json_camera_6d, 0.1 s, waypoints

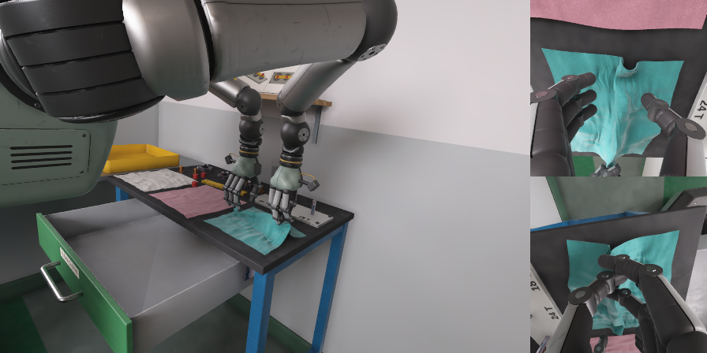R 49 112 755, -12 96 24, -68 9 -73, 0, tips 0 3 142, 23 -14 139, 0 13 150, -23 -13 140. L -69 77 870, -13 96 25, 68 -10 72, 56, tips 0 38 145, 23 -36 146, 0 -36 146, -23 -36 146. Base. Camera 1153, 11 -96 -25
{"right": {"position": [0.049, 0.112, 0.755], "rotation": [0.723, 0.252, -0.643, -0.680, 0.094, -0.727], "gripper": 0.000, "thumb": [0.000, 0.003, 0.142], "index": [0.023, -0.014, 0.139], "middle": [0.000, 0.013, 0.150], "ring": [-0.023, -0.013, 0.140]}, "left": {"position": [-0.069, 0.077, 0.870], "rotation": [-0.718, -0.263, 0.645, 0.685, -0.098, 0.722], "gripper": 0.056, "thumb": [0.000, 0.038, 0.145], "index": [0.023, -0.036, 0.146], "middle": [0.000, -0.036, 0.146], "ring": [-0.023, -0.036, 0.146]}, "base": [0.000, 0.000, 0.000]}

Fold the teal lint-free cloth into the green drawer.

{"right": {"position": [0.049, 0.113, 0.755], "rotation": [0.723, 0.252, -0.643, -0.680, 0.094, -0.727], "gripper": 0.000, "thumb": [0.000, 0.022, 0.128], "index": [0.023, -0.014, 0.139], "middle": [0.000, -0.013, 0.139], "ring": [-0.023, -0.013, 0.140]}, "left": {"position": [-0.067, 0.079, 0.870], "rotation": [-0.719, -0.264, 0.643, 0.685, -0.112, 0.719], "gripper": 0.056, "thumb": [0.000, 0.038, 0.145], "index": [0.023, -0.036, 0.146], "middle": [0.000, -0.037, 0.147], "ring": [-0.023, -0.036, 0.146]}, "base": [0.000, 0.000, 0.000]}
